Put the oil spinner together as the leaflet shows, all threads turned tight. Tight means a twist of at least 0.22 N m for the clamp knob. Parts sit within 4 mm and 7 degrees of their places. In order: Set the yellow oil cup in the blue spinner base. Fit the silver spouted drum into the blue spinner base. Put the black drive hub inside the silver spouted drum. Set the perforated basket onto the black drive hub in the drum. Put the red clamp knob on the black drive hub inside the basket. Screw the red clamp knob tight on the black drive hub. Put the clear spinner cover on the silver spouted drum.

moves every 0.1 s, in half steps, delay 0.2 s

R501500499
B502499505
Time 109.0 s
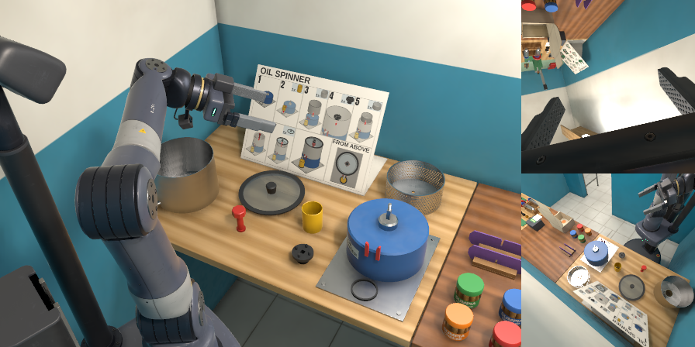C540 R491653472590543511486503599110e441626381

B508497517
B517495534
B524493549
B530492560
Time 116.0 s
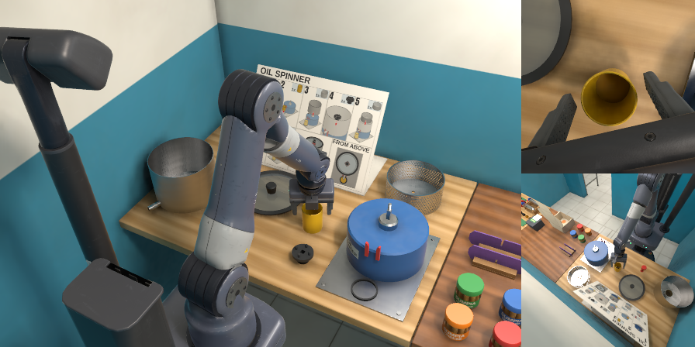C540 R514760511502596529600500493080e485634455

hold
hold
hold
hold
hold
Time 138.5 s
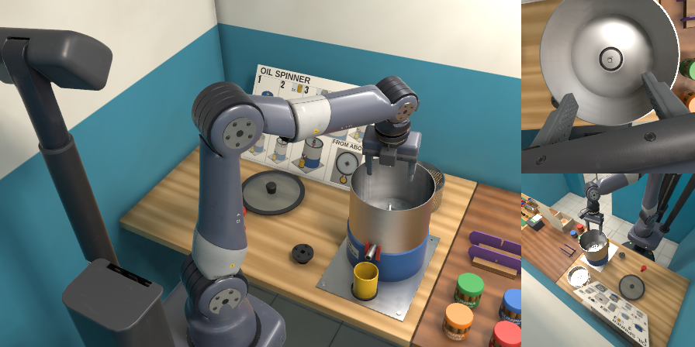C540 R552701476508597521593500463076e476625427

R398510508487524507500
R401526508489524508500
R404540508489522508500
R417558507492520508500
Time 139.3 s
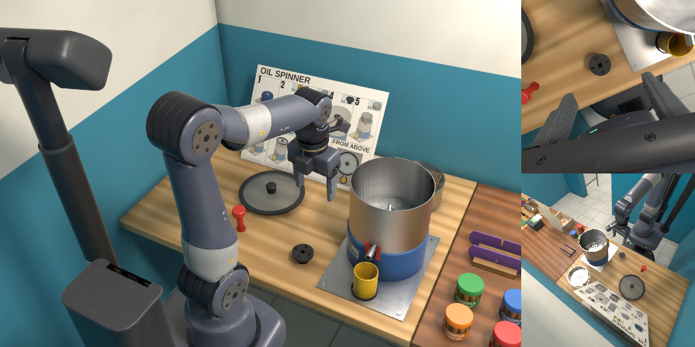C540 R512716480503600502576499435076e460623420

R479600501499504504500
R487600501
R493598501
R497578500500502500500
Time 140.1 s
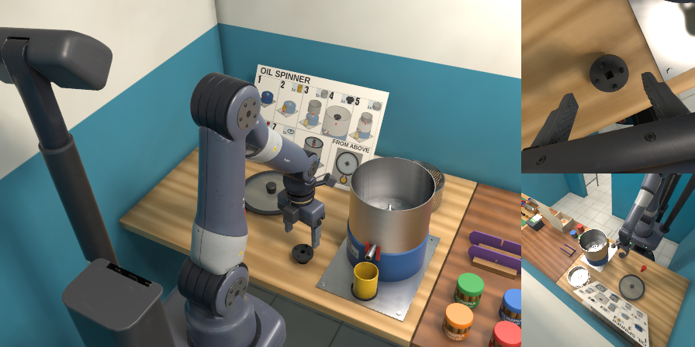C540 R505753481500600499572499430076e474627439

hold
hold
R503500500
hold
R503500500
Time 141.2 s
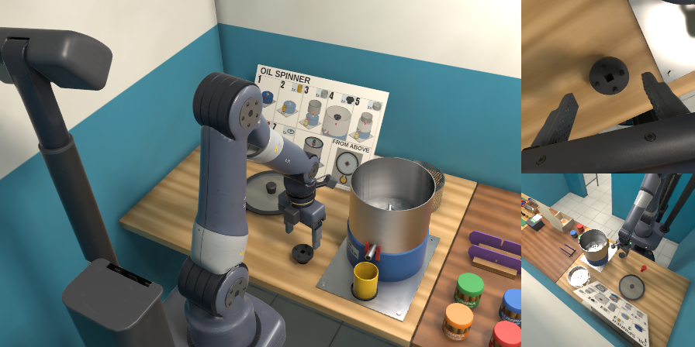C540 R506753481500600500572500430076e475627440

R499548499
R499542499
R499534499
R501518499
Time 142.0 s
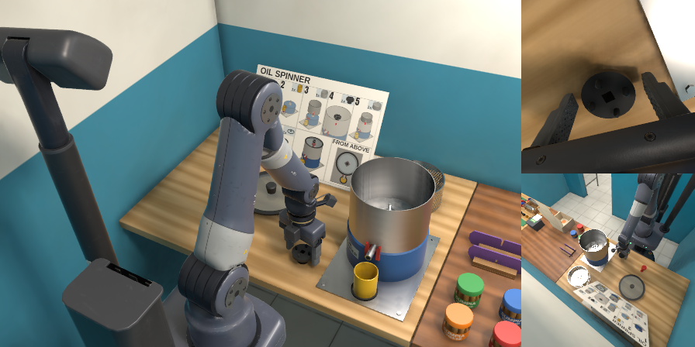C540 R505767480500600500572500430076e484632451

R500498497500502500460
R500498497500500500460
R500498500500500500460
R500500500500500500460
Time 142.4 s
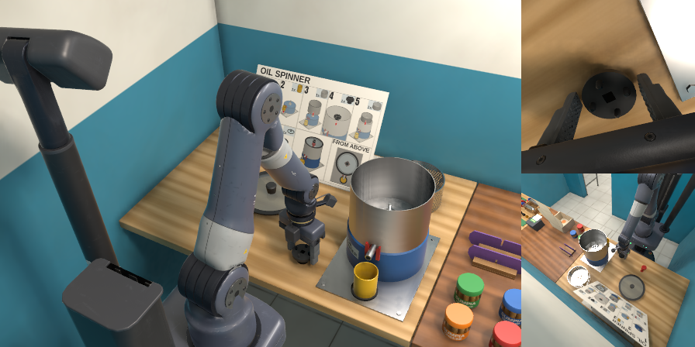C540 R505767480500600500571500430062e484633451

R500500500500500500490
R501494499500500500490
R501468499500500500490
R501436499
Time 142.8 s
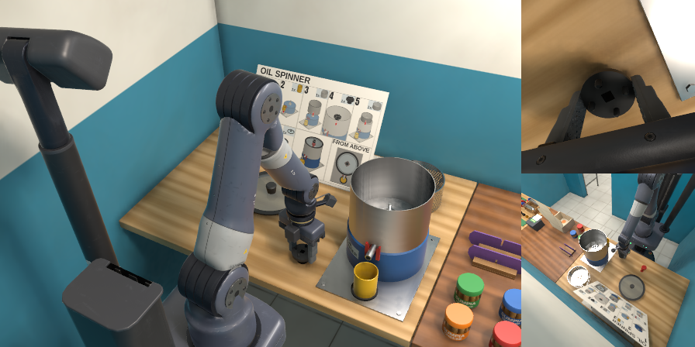C540 R505767480500600500571500430054e484632451

R500410497
R500396497
R501392499500500500500
R506390500
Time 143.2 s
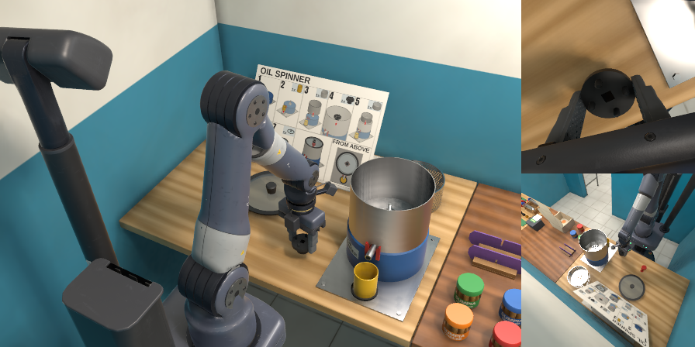C540 R506755480500600500571500430054e476628441

R510390499
R516394499
R525396500
R535398501
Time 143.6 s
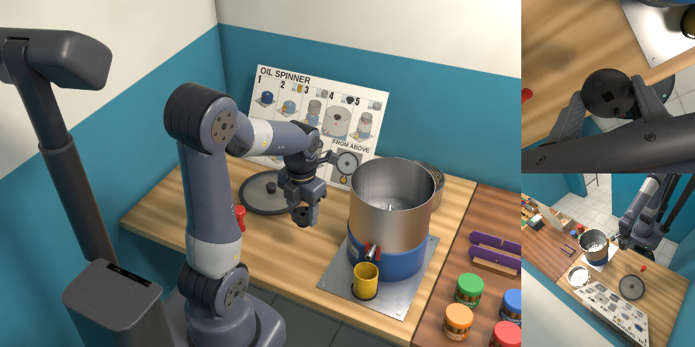C540 R506731480500600501571500430054e464624426

R548402503500498500500
R562412503
R579434503
R593454503500498500500
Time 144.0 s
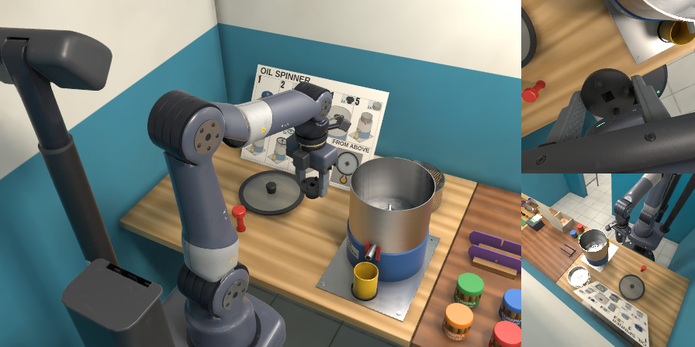C540 R514709480500600501572501431054e460623420

R605478503500496500500
R612494504499496499500
R612506504
R605514506500498500500
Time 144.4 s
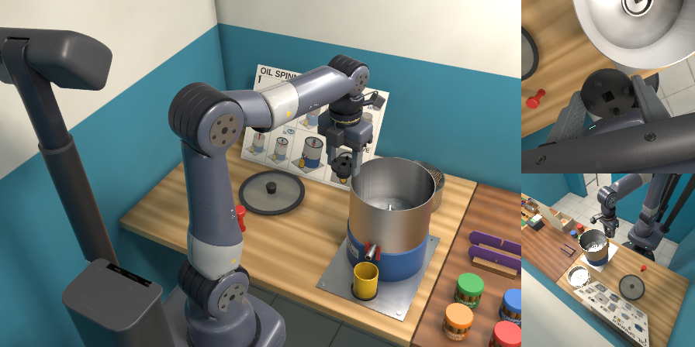C540 R533698481499600501573501432054e469624427

R582534503500498500500
R558556501
R528568500500498497500
R507572501
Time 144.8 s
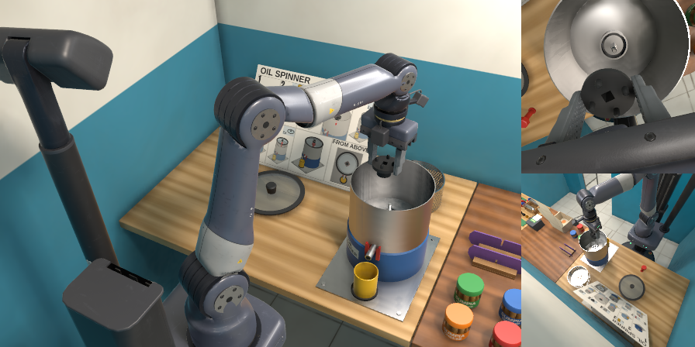C540 R554702482499600500575501433054e486629436

R497566500
R497556500
R499530499
R499510499
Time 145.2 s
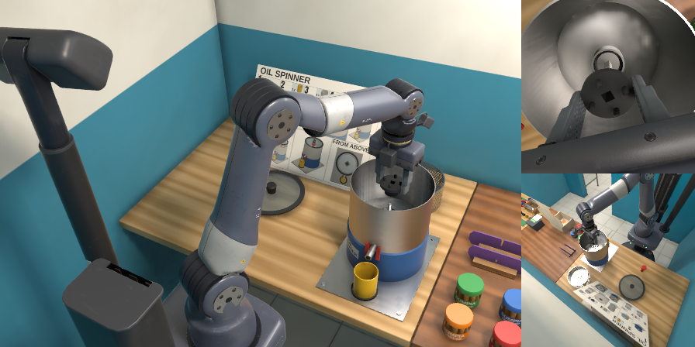C540 R558717483500600500575500434054e491631439

hold
hold
hold
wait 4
R499502499
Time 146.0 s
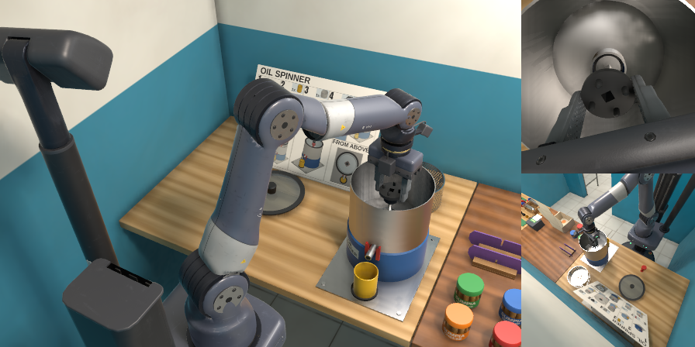C540 R558721483500600500575500434054e492632440

R499506499
R499510499500502500500
R499510499499502501500
R499510499
R499510499
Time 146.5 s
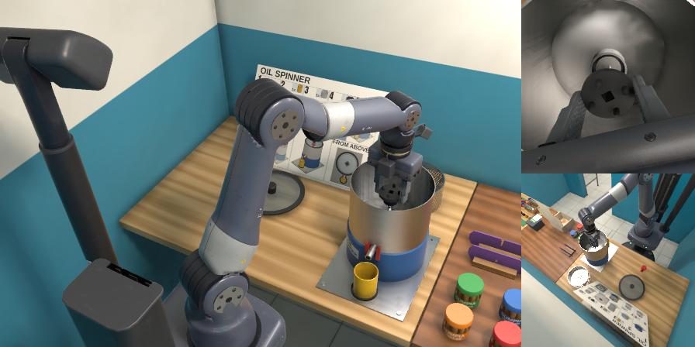C540 R558723483500600500574500433054e492632440

R499510499
R500510500
R500510500
R499510499
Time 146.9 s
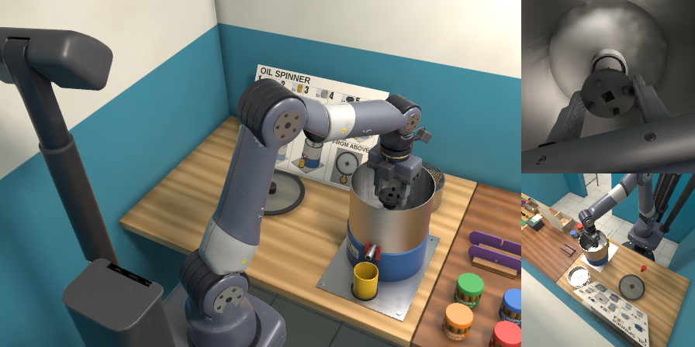C540 R558725483499600499574500433054e493632441

R499510499
R499510499
R499512499
R499510499
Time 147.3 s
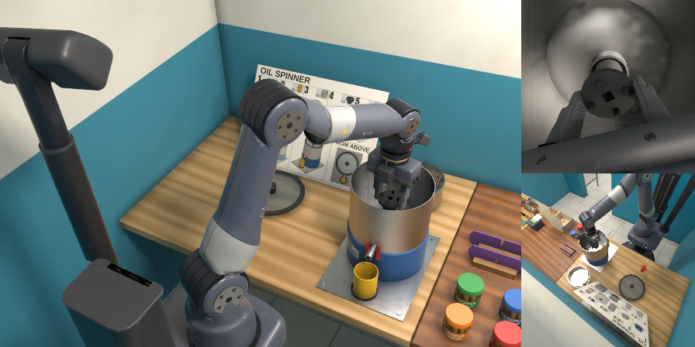C540 R558727483499600499574500433054e494633441

R500510500
R500510500
R499510499
R499510499
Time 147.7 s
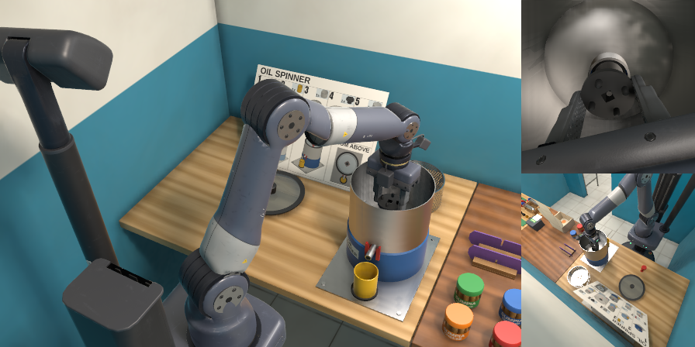C540 R558730483499600499574500433054e495633442

R499512499
R499512499
R499510499
R500510500
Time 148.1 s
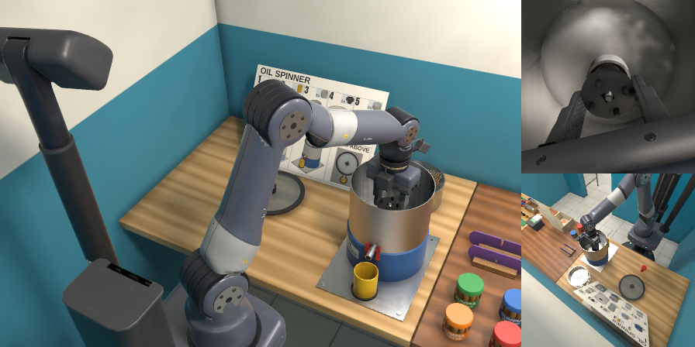C540 R558733482499600499574500433054e496634442

R500510500
R500510500
R499510499
R500510500
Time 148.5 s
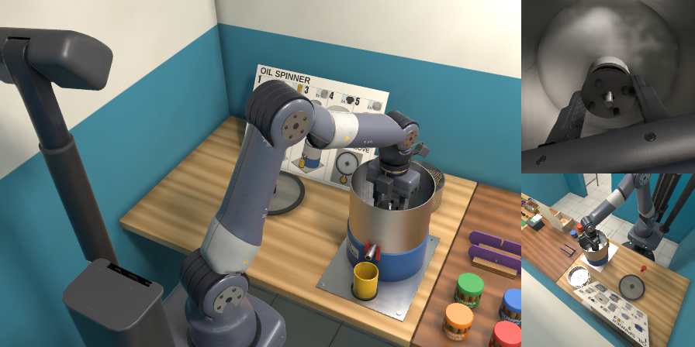C540 R558735482499600499574500433054e497635443

R500508500
R500500500
hold
hold
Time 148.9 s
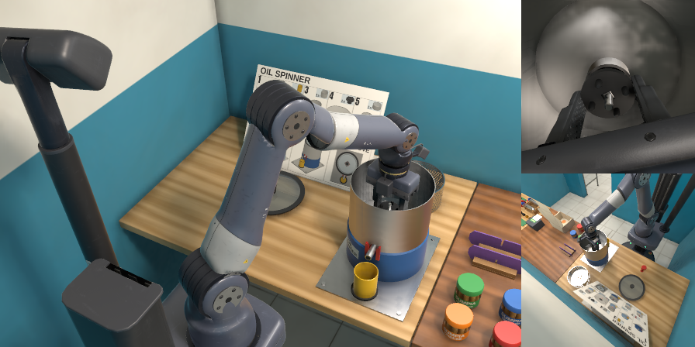C540 R558736482499600500574500433054e497635443

hold
hold
R500500500500500500514
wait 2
R499498499
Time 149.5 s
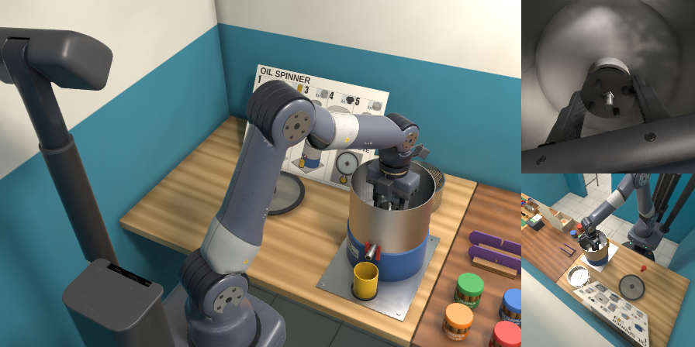C540 R558736483499600499574500433058e497635443

hold
hold
R500466497
R500432497
R500404500
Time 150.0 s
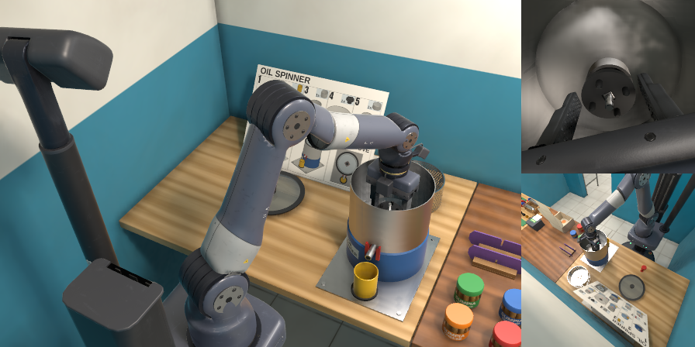C540 R558736483499600499574500433068e497635443

R500396503
R501394510500498500500
R504402524500494500500
R511436557500486500500
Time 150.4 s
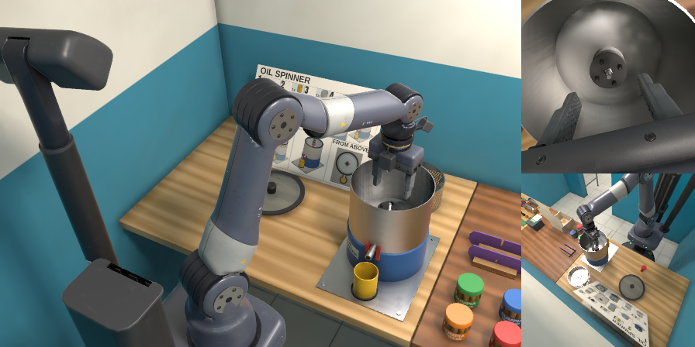C540 R558715483499600500575500433068e491632440

R517470591500478500500
R520498607500476500500
R520508610500474500500
R520516607500474500500
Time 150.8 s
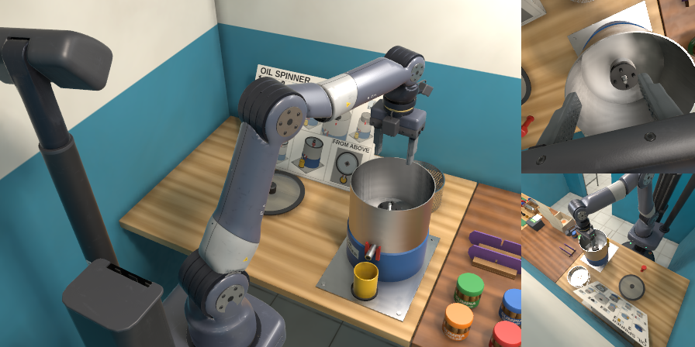C540 R561703498500600499582500443068e494634445

R518524606501474499500
R517540599501476499500
R515556592503478500500
R514574576503482500500
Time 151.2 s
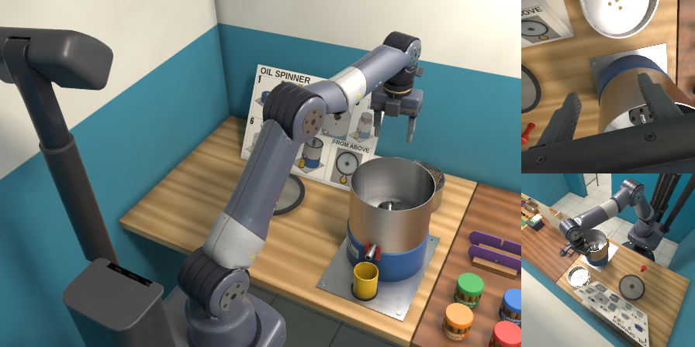C540 R565707521500600499592500460068e503646460

R511586559501486499500
R507596541501490499500
R504600527501494499500
R503582511
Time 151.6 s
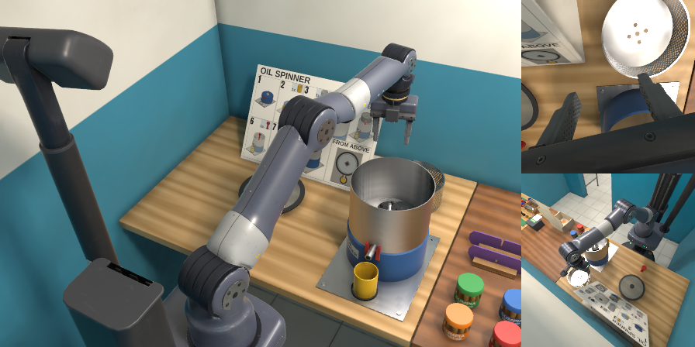C540 R568725537500600500596500472068e510662473

R501564504500498500500
R500532500
hold
hold
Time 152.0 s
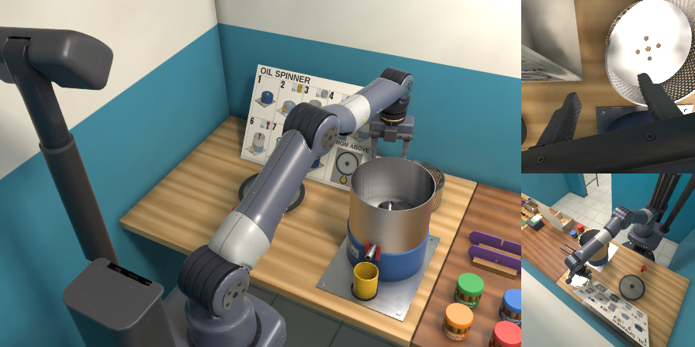C540 R568741540500600499597500474068e512668477

hold
hold
R499518496501502501460
R499538496
R499550496
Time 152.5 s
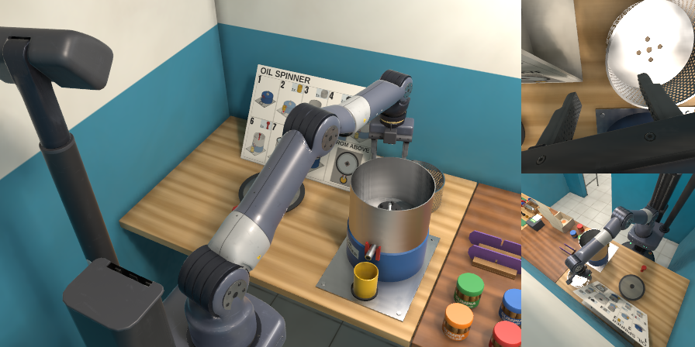C540 R568742540500600500597500474068e512669478

R500552497
R500546497
R500534497
R499518499501500499500
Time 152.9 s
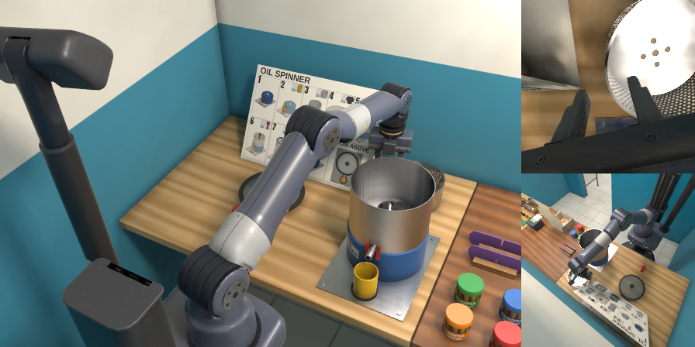C540 R568752539500600500596500473041e514671478

hold
hold
hold
R499498499500500500472
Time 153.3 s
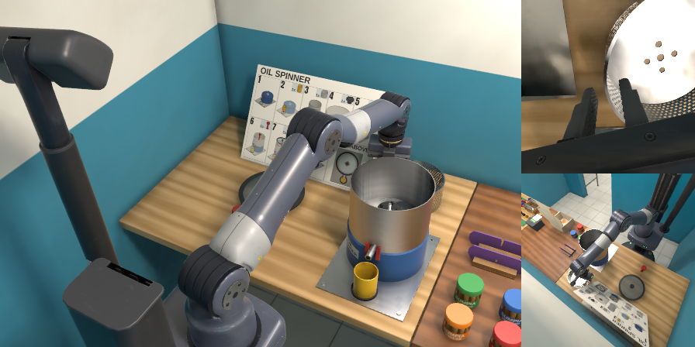C540 R568757539500600500596500473028e514672479

hold
hold
hold
hold
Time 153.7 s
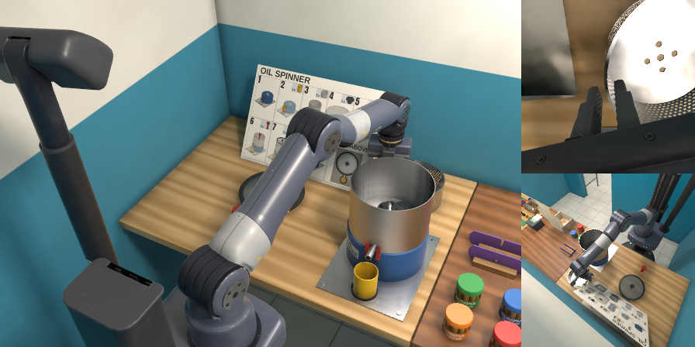C540 R568756539500600500596500473013e514672479

hold
R500494497
R500470497
R501440499
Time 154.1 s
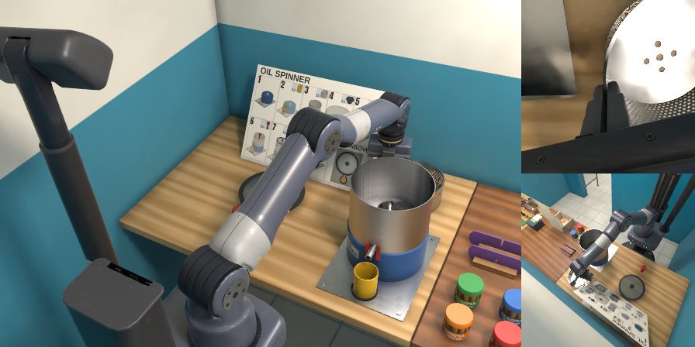C540 R568756539500600500596500473003e514672479

R500412500
R499394499
R499388496
R497386494
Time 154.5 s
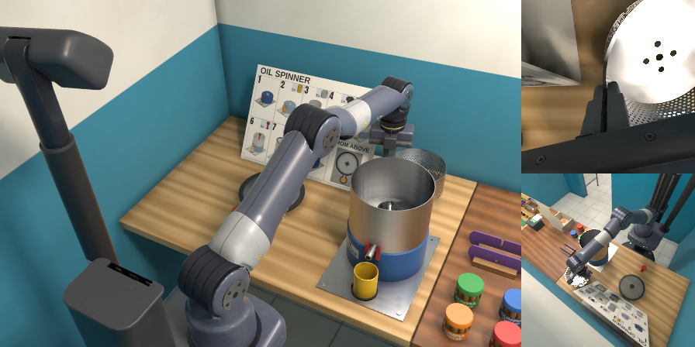C540 R568746539499600501596501473003e513669477

R497388492499502499500
R493388487
R489388480501502499500
R484390473501504499500
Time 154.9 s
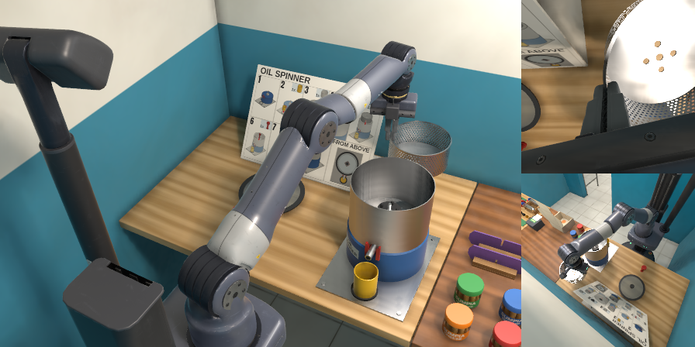C540 R568719538500600500596500472003e511665475

R480394463500506500500
R475404455499508499500
R465412439499510499500
R458426426499510499500
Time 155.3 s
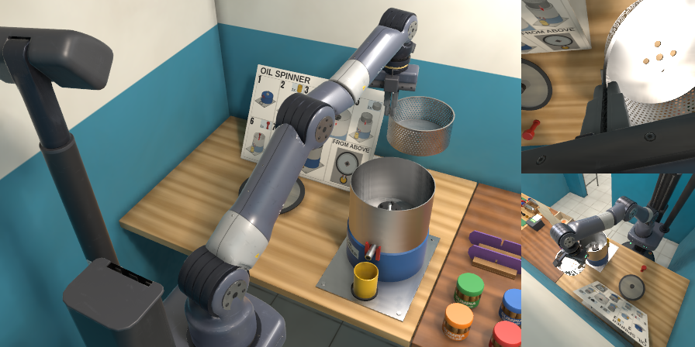C540 R564696532499600500595501469003e509659472

R452448415500512500500
R448468408499514499500
R445482402499516499500
R445496405499514499500
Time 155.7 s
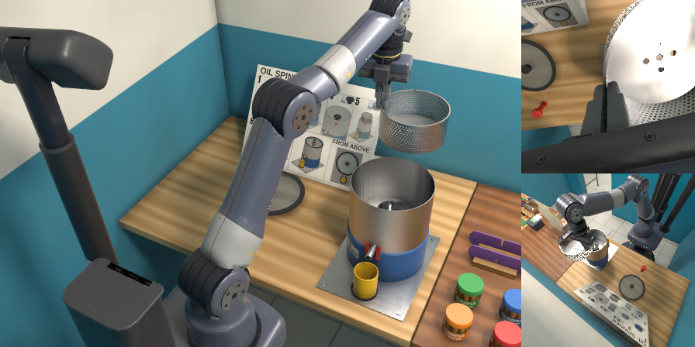C540 R556683518499600500593501462003e499642459

R452520415499514499500
R460540429499510499500
R476548456497506500500
R490542479
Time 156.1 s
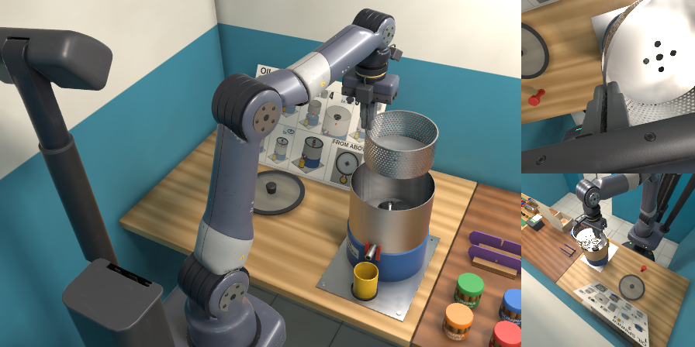C540 R544685496500600500587500451003e483629441

R497526494
hold
hold
hold
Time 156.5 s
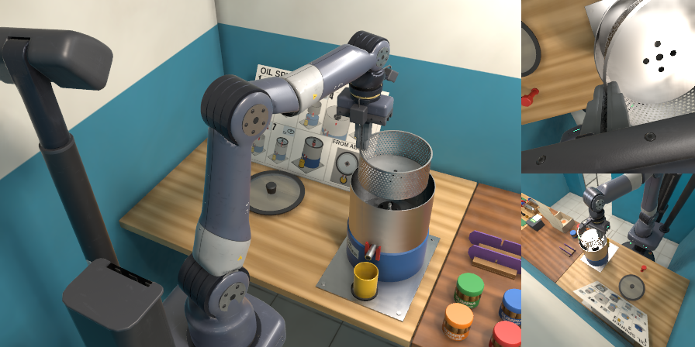C540 R542692492500600499586500449003e479627436

R501522499500502497500
R501546499
R500560497
R500560497
R500554497
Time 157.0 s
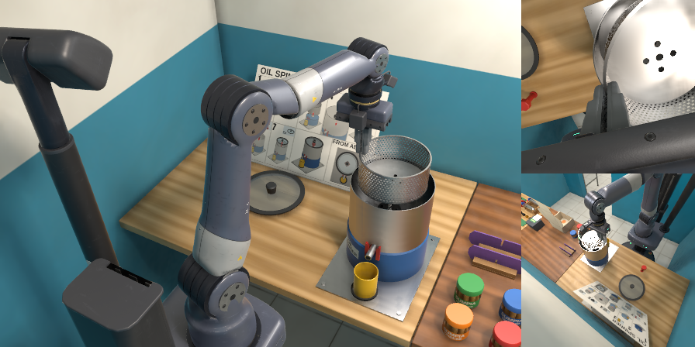C540 R542697492500600500586499449003e479627437

R501542499
R500522500
R499506499
hold
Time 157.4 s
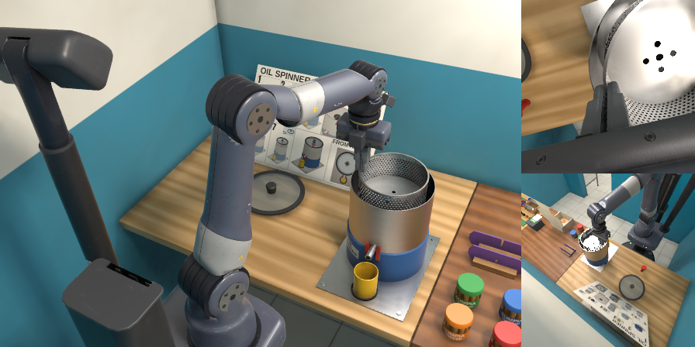C540 R542709492500600499586500449003e481628438

R500496497
hold
hold
R499500499501500499500
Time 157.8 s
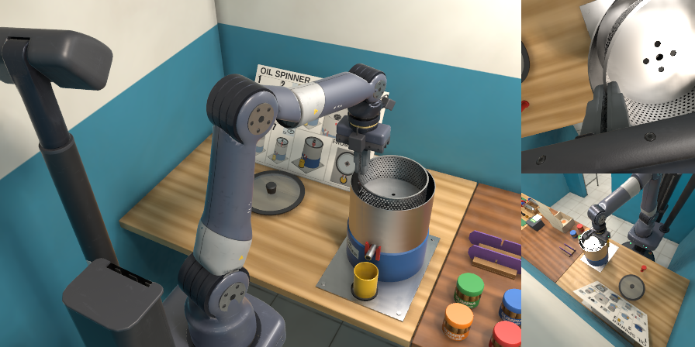C540 R542710492500600500586499449003e481628438

R499504499
R500508497
R501510499
R501510499
R499508499
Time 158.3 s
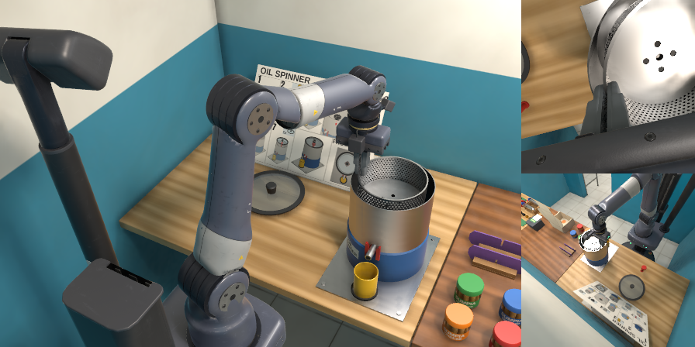C540 R542712492500600500586500448003e481628438

R499508499
R499510499
R501510499
R501508499
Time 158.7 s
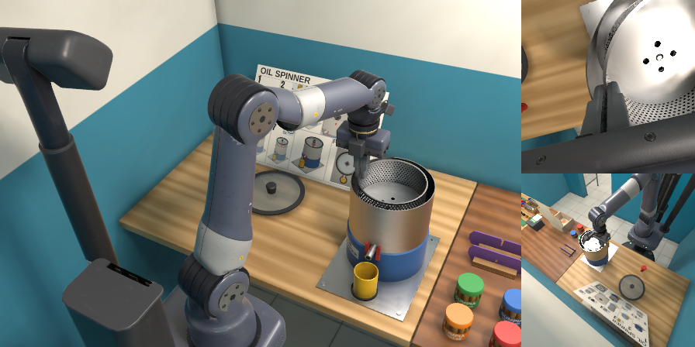C540 R542714492500600500586500448003e482628439

R499508499
R499510499
R499510499
R501508499
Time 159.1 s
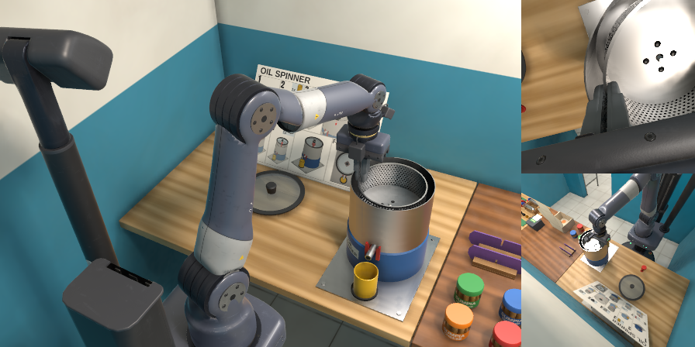C540 R542717492500600500586500448003e482628439

hold
R500498500
hold
R500498497
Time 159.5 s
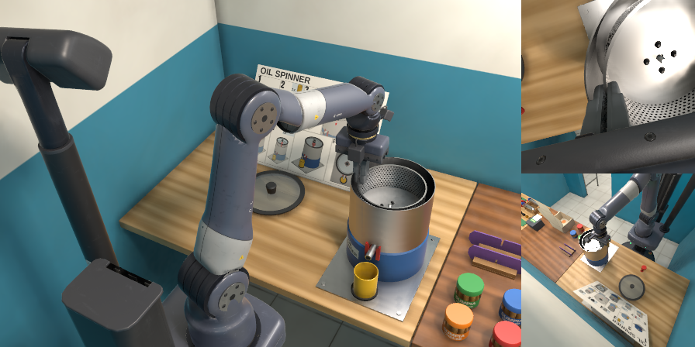C540 R542718492501600500586499448003e483629440

R500498497
hold
R500500500500500500510
R499500499500500500507
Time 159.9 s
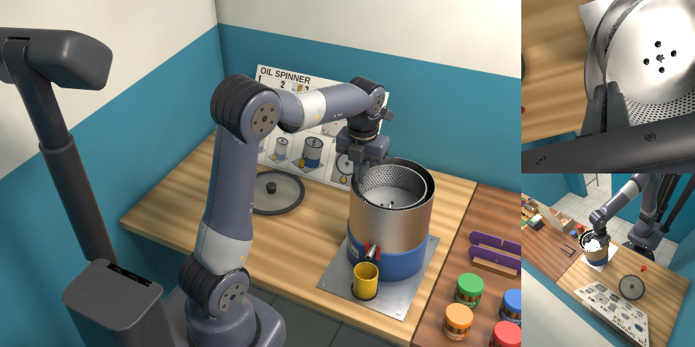C540 R542718492501600500586500448003e482629440

hold
hold
hold
hold
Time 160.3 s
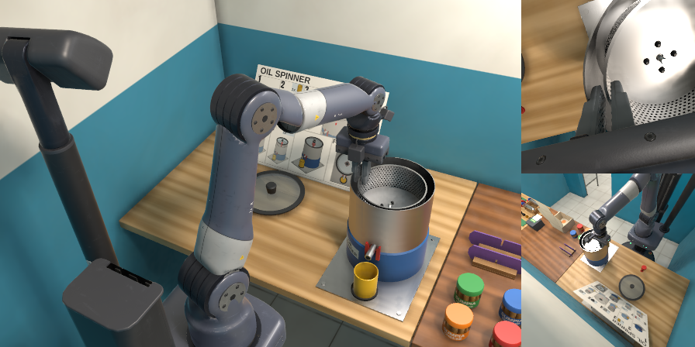C540 R542718492501600500586500448010e483629440

R500468500
R494442500500498500500
R469446506500488500500
R438470514500476500500
R421494520500468500500
